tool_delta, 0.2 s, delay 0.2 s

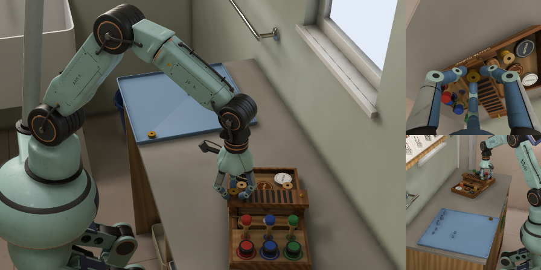R 81 1084 1156, -1 100 0, 85 0 53, 29, tips 0 -22 147, 19 11 146, -19 11 146. Base. Camera 1189, 0 61 79, 100 0 0

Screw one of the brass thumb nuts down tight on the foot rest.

R500500500500500401499t500500500i500499500m500500500 B500500500
